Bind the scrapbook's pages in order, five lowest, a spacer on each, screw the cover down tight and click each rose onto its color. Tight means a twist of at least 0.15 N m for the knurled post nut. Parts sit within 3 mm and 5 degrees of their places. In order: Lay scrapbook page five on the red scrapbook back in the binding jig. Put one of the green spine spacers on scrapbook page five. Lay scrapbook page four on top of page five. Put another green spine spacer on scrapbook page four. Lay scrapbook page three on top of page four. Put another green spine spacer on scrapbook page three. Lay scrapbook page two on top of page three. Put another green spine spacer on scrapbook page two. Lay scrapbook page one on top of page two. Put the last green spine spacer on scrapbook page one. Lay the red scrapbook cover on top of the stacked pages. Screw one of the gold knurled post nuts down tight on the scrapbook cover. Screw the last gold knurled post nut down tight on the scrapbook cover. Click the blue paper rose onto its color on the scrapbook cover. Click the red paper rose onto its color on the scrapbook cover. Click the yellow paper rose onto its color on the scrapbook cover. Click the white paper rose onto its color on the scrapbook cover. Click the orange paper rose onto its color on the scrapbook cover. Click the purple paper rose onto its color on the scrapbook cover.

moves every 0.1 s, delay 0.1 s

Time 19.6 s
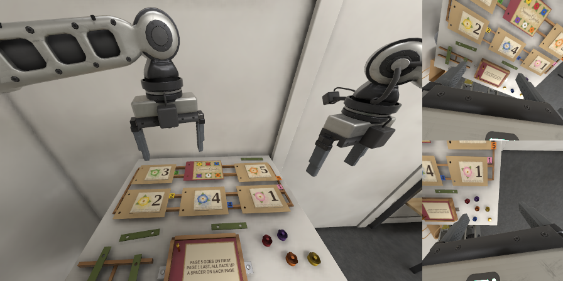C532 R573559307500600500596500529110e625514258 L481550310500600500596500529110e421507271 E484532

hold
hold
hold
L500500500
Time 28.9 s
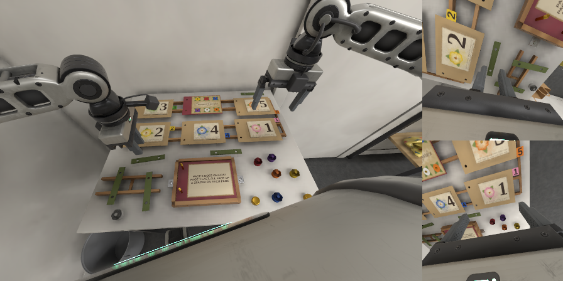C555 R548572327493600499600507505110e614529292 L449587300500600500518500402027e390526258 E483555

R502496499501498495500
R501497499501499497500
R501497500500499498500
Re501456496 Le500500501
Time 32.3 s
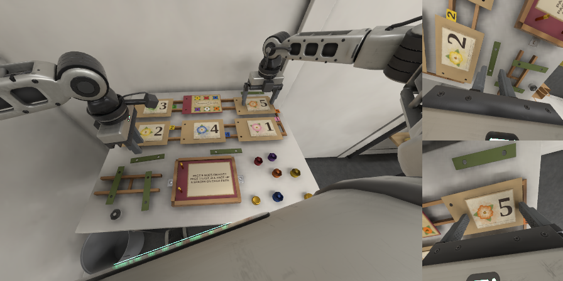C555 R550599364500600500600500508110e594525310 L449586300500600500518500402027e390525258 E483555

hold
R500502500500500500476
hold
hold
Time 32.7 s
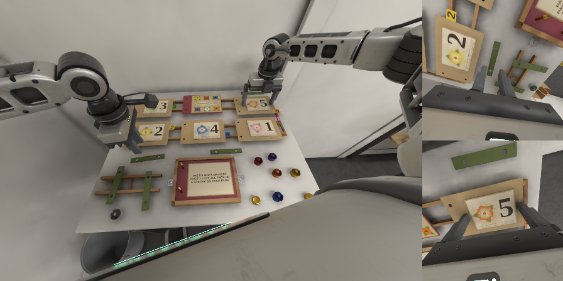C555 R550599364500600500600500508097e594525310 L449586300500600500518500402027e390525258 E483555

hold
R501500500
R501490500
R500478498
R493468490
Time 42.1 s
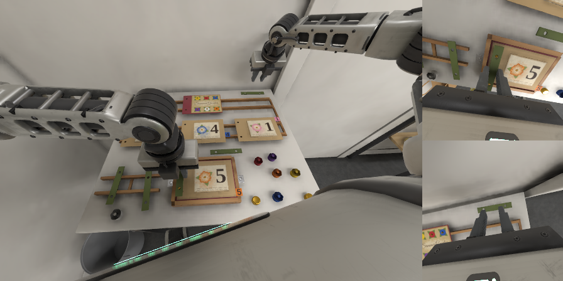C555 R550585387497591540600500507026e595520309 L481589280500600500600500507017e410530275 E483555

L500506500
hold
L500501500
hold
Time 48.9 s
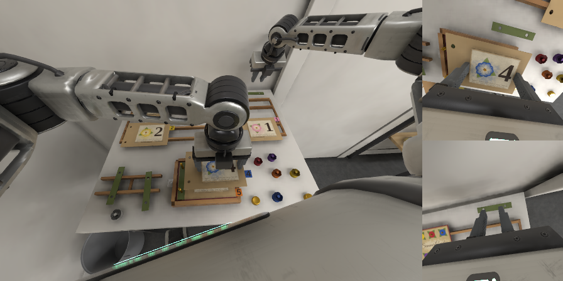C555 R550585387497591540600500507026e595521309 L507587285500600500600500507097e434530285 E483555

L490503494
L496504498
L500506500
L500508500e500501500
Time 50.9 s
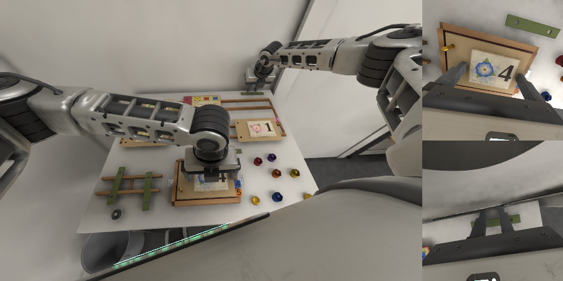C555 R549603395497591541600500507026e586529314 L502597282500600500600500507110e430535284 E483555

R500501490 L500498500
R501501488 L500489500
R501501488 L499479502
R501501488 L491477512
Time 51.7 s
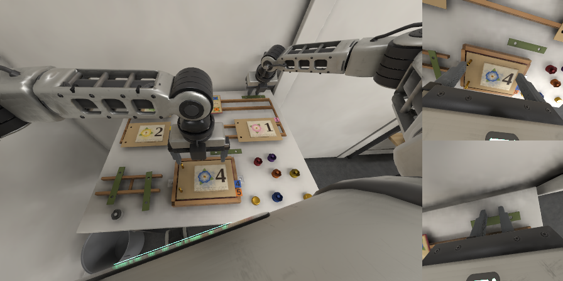C555 R550603388497591541600500507026e592528311 L493587293500600501600500507110e423529282 E483555

R501485497497507500500 L468500543e481494492
R502482493494521501500 L467500543502500500500
R503485489491535502500 L467500543
R503487489490542503500 L467500543502500500500
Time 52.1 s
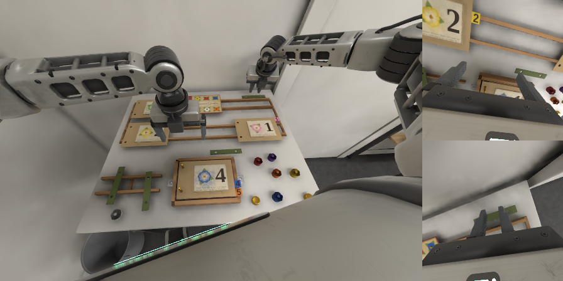C555 R551597385505594535599501485026e592526311 L479586311500600503600499507110e414527278 E483555

R502488490490543505500 L468500543
R501489492490540506500 L468500543502500501500
R500490495492538507500 L468500543
R499490498493539508500 L468500543502500500500e505496503
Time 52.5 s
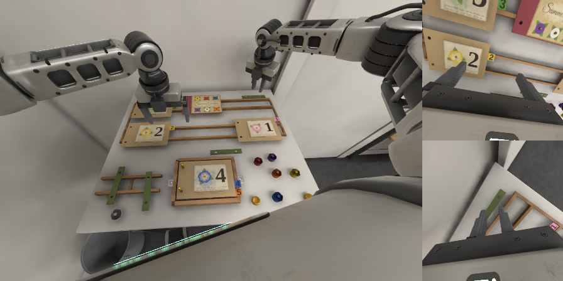C555 R551592381513598515573501431026e585524315 L465587329500600505600500507110e412528277 E483555

R498489501494541509500 L468500542502500500500e507497503
R497488504496541510500 L469499541
R497489505497538510500 L472500537502500501500
R499494503498524506500 L477500530
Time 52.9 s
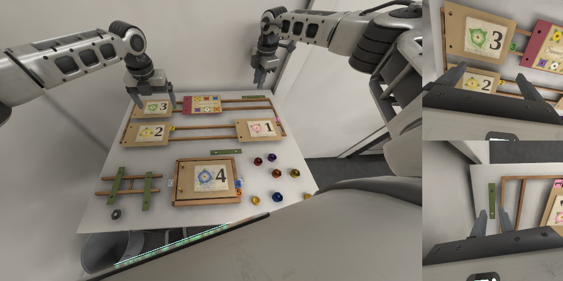C555 R551587382503600501521501402026e580524317 L451587347500600507600499507110e416528279 E483555

L483500522
L490500515501500500500
R500500501 L495500509
L498500504
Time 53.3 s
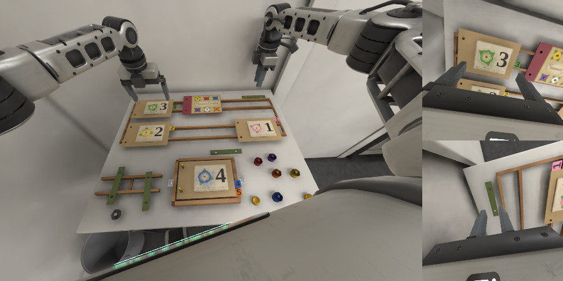C555 R550586383500600500507500400026e579524317 L444587355500600508600500507110e422528282 E483555

L499500502
hold
L500500500
hold
hold
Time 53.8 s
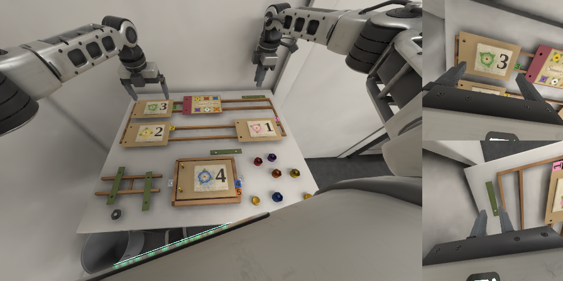C555 R550586383500600500507500400026e579524317 L444586356500600509600500507110e423528282 E483555

R500511499
R500522499
R501532500500501500500
R500535500
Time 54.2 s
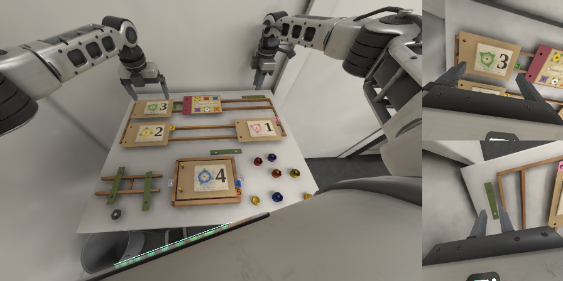C555 R550593383500600500507500400026e579526317 L444587356499600509600500507110e423528282 E483555

R500530500
R500521500
R500511500
R500504500500500500483
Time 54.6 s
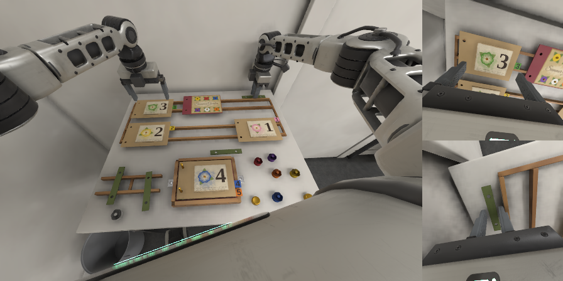C555 R550604383500600500506500400026e577532317 L444586356499600509600500507110e423528282 E483555

hold
hold
hold
R500500500
R500490500
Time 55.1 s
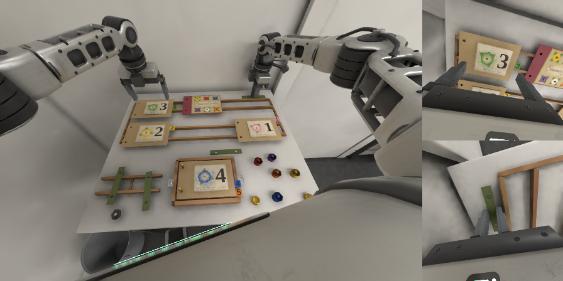C555 R550604383500600500506500400017e576532318 L444586356499600509600500507110e423528282 E483555

R500477499
R498464497e509478498
R496461493500499500500
R491471486500494500500
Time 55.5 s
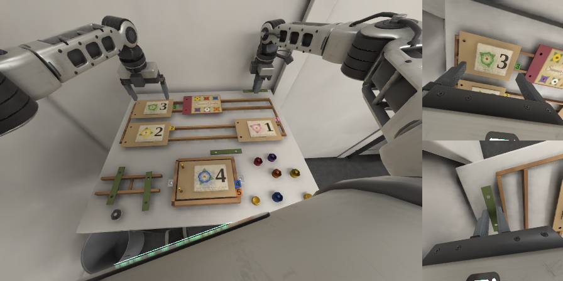C555 R550593382500600500507500400017e579527317 L444586356499600509600500507110e423528282 E483555

R488485479500489500500
R483494472500486500500
R479498467499484500500
R475500461499481500500
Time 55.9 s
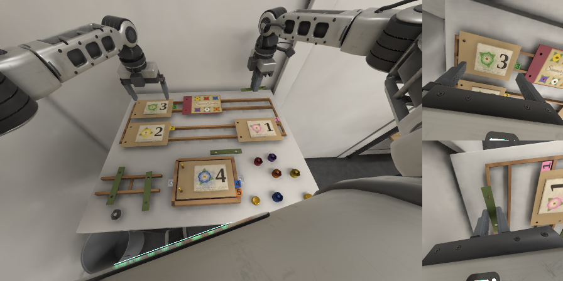C555 R544587372500600501523501403017e586522314 L444586356500600509600500507110e423528282 E483555

R472501456500479500500
R471500453500479501500
R471500452499479500500
R471500453499479500500
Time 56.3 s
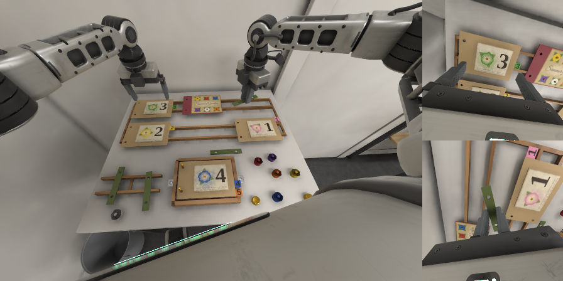C555 R533587353500600501551501414017e591521312 L444586356500600509600500507110e423528282 E483555

R470501453499478500500
R470501453499478500500
R471500453499478500500e489497506
R471500453499479500500e483495508
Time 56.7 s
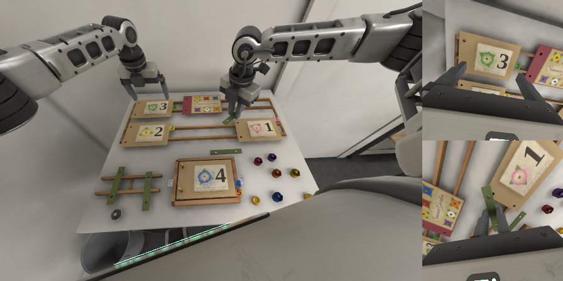C555 R520587332500600501576500435017e589521312 L444586356499600509600500507110e423528282 E483555

R471500453500479500500
R471500453500479500500
R471500453499478501500
R471501453499478501500
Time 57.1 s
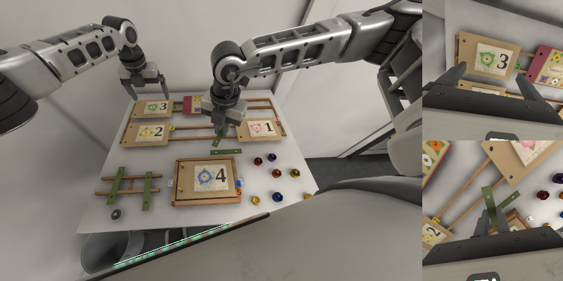C555 R508587312500600501592500462017e581519316 L444586356499600509600500507110e423528282 E483555

R471500454500479500500
R472500457500480500500
R475500460499482500500e458498505
R481500469499486500500
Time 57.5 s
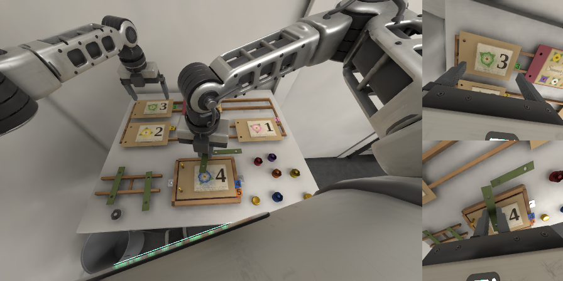C555 R496587293500600501600500492017e564520320 L444586356499600509600500507110e423528282 E483555

R487500479500490500500
R492500486500494501500
R495500491500496500500
R497500495499498500500
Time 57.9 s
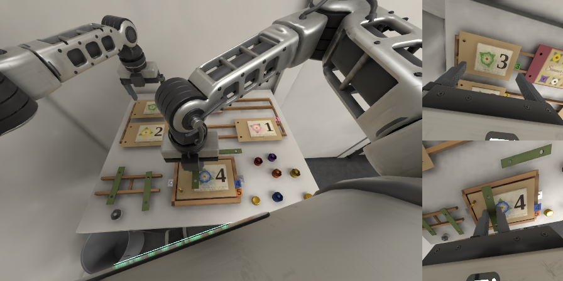C555 R491587284500600500600500506017e553519321 L444586356499600509600500507110e423528282 E483555

hold
hold
R500500501
hold
hold
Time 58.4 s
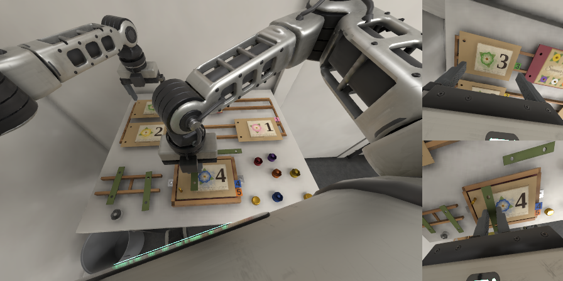C555 R491587283500600500600500507017e551519321 L444586356499600509600500507110e423528282 E483555

hold
R489501497
R479502494
R476502492
R481502494
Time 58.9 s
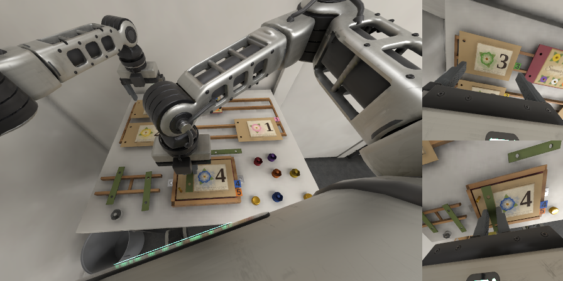C555 R487587282500600500600500507017e546520320 L444586356499600509600500507110e423528282 E483555

R489503497
R496504499
R500506499
R501508500
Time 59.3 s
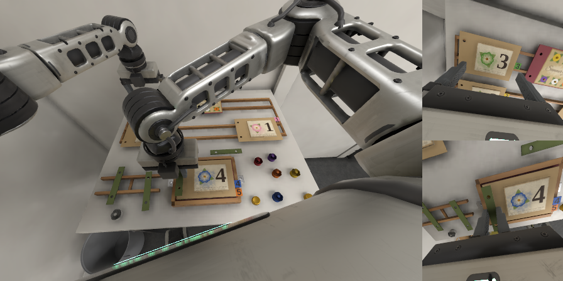C555 R481589280500600500600500507017e541521319 L444586356499600509600500507110e423528282 E483555

R500507500
R500506500
R500504500
hold
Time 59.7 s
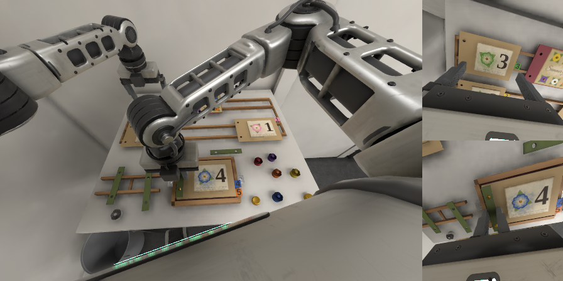C555 R481592280500600500600500507017e540523319 L444586356499600509600500507110e423528282 E483555

hold
hold
R500504500 L500508501
R500509500 L500518502
R500511500 L500525503
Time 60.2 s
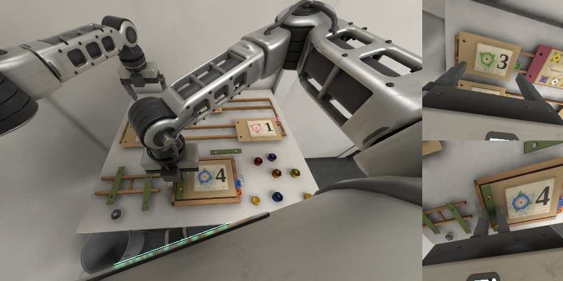C555 R481593280500600500600500507017e540523320 L444587356500600509600500507110e424529282 E483555

R500509500 L500527503
L500523502
R500501500501500500510 L500517501
R500500500500500500509 L500509501
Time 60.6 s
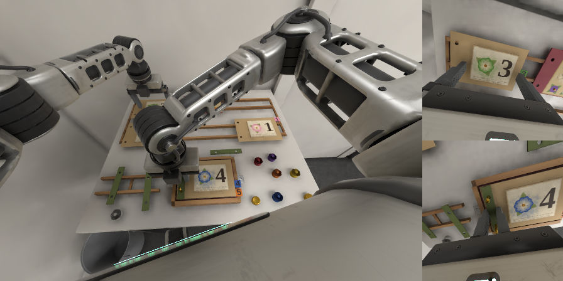C555 R481596280500600500600500507017e540525319 L443598357500600508600500507110e427535283 E483555

R500500500500500500500
hold
L500502500500500500476
hold
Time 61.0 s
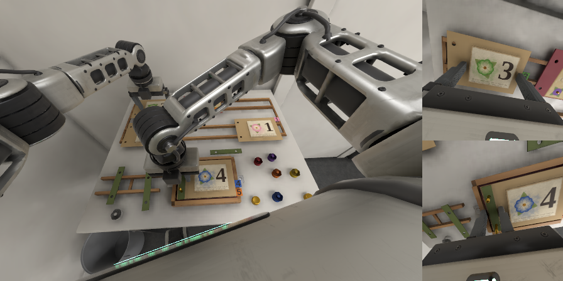C555 R481596280500600500600500507026e540525319 L443600357499600509600500507110e428536283 E483555

hold
hold
R500498500
R500489500
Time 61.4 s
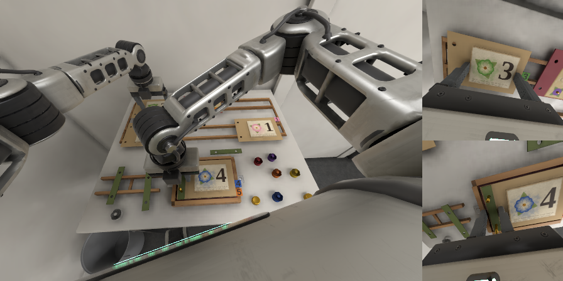C555 R481596280500600500600500507026e540525319 L444600357499600509600500507097e428536283 E483555

R502479502 L499500500
R514477507500503500500 L499491500
R528481513500507500500 L500480499e493486499
R540489517500510500500 L506469494
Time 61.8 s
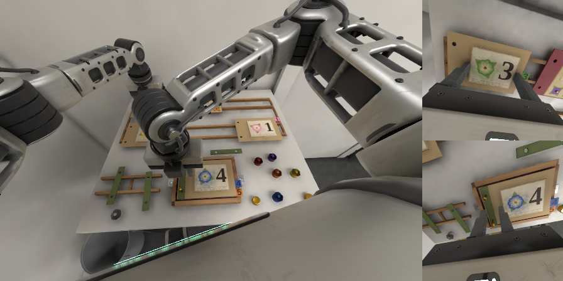C555 R485588282500600500600500504026e543521320 L443597357500600509600500507097e427535283 E483555

R547496520500511500500 L513467486
R550500522500512500500e562496493 L522477475
R550501522500512500500 L530490466
R549500522500513499500 L534498462
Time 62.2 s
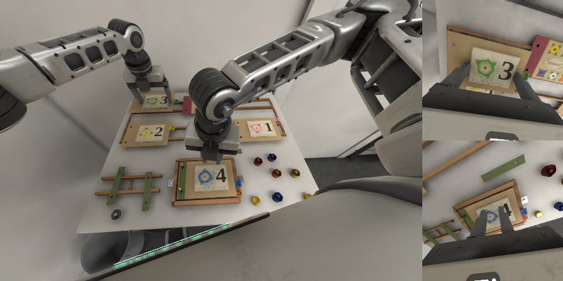C555 R505587291499600500599501487026e567519320 L451587350499600509600500507097e420528281 E483555

R550500522500514499500 L535500462
R549500523500515499500 L535501462e495497498
R549500524500515500500 L535501462
R549500525500517500500 L535500462
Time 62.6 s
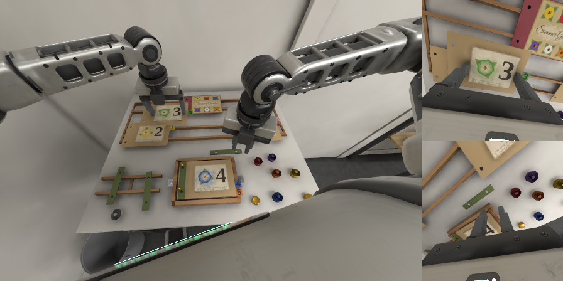C555 R526586301499600500594501466026e594520310 L466586334499600509600500507097e415527278 E483555

R548500525500519499500 L535500461
R545500526500522499500 L535501462
R541500528500526499500 L535501462e513500506
R530500526500530499500 L535500462e516498507
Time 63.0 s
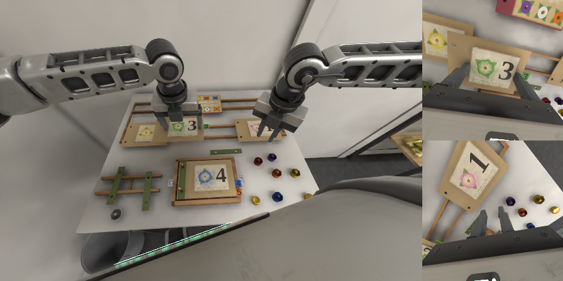C555 R546586312499600500580500440026e613522293 L481586317499600509600500507097e416528279 E483555

R517500523500531500500 L534500462e517498507
R503500517501525500500 L534501462
R492501511501520499500 L534501463
R480501506500520499500 L533500465
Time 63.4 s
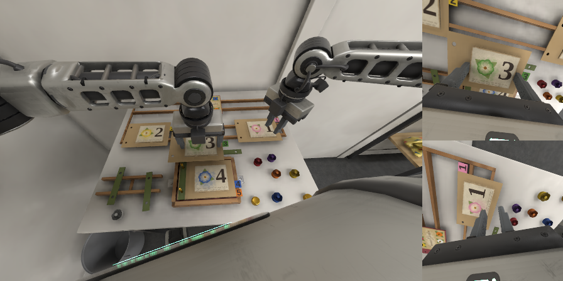C555 R551587321500600500550500413026e616523289 L496587301499600509600500507097e424528282 E483555

R470500503500523500500 L530500468
R463500501500523500500e474493529 L523500474
R462500499500520500500 L517500481
R468499499500515500500 L511500488
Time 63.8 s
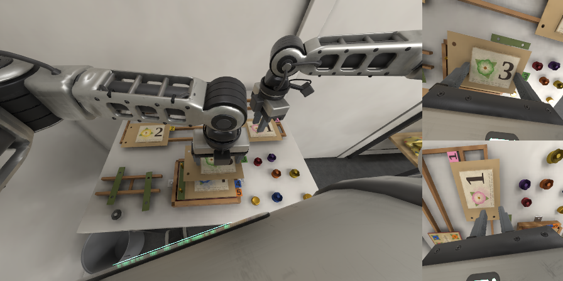C555 R538587322501600500520500402026e607521299 L507587289499600509600500507097e435529285 E483555

R478500499501511501500 L507500492e509498501
R489500500 L503500496e503495501
R496500500500502500500e498500502 Le501498500
hold
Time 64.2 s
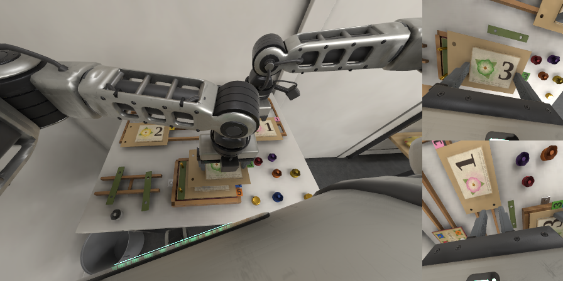C555 R530586321500600501507501400026e600519306 L510586286499600509600500507097e439527286 E483555

R500499500
hold
hold
hold
L491501494
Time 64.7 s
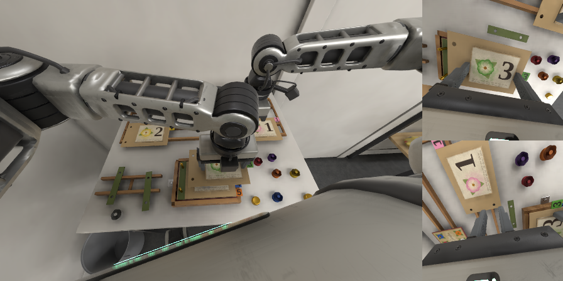C555 R530587321500600500506500400026e599520306 L510587286500600509600500507097e438528286 E483555

L483502489
L480502487
L483502489
L491502493
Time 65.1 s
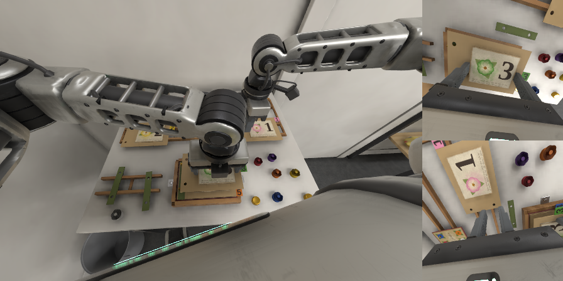C555 R530587321500600500506500400026e600520306 L505587282500600509600500507097e433529285 E483555

L497504498
L500506500
L500507500
L500507500
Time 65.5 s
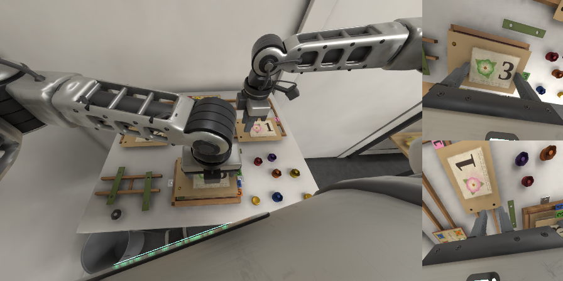C555 R530587321500600500506500400026e599520306 L502589281500600509600500507097e431530284 E483555

L500506500
hold
L500501500
hold
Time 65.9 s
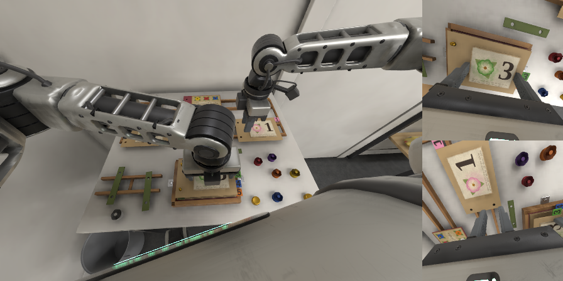C555 R530587321500600500506500400026e600520306 L502591280500600509600500507097e431531284 E483555

hold
hold
L500507500
L500512500
L500510500
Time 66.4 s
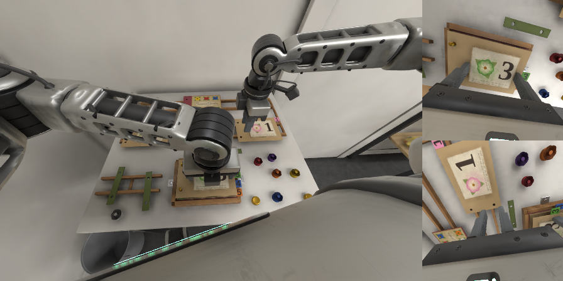C555 R530587321500600500506500400026e599520306 L502593281499600509600500507097e431532284 E483555

L501503500500500500513
L500500500
L500500500
hold
